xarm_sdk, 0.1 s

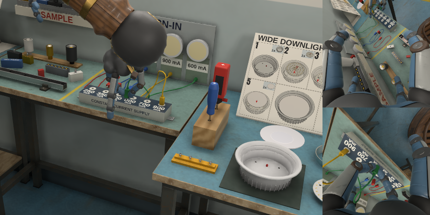R 552 -261 868, 24 7 -97, -29 96 0, 9, tips 0 -14 178, 120 0 174, 0 15 177, -120 0 175. L 646 212 1067, 16 -72 -67, -97 -25 4, 195, tips 0 110 179, 110 0 179, 0 -110 179, -110 0 179. Camera -372 -1094 1476, 71 53 -47, 62 -78 6
right.set_servo_cartesian([552.2, -260.9, 867.5, -179.7, 14.4, -163.2])
right.set_gripper_position(40)
right.move_thumb(0.0, -14.3, 177.8)
right.move_index(120.5, -0.2, 174.5)
right.move_middle(0.3, 14.5, 177.4)
right.move_ring(-120.0, 0.0, 174.9)
left.set_servo_cartesian([646.5, 212.0, 1066.5, 176.4, -47.8, -72.6])
left.set_gripper_position(850)
left.move_thumb(0.0, 109.8, 178.8)
left.move_index(109.9, 0.0, 178.8)
left.move_middle(0.0, -109.8, 178.8)
left.move_ring(-109.8, 0.0, 178.8)

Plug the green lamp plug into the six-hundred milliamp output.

right.set_servo_cartesian([582.6, -251.7, 864.3, -180.0, 21.9, -163.3])
right.set_gripper_position(0)
right.move_thumb(0.0, -0.3, 168.8)
right.move_index(116.1, -0.2, 176.5)
right.move_middle(0.3, -7.5, 163.4)
right.move_ring(-116.0, 0.0, 176.6)
left.set_servo_cartesian([647.2, 212.1, 1066.1, 176.4, -47.8, -72.6])
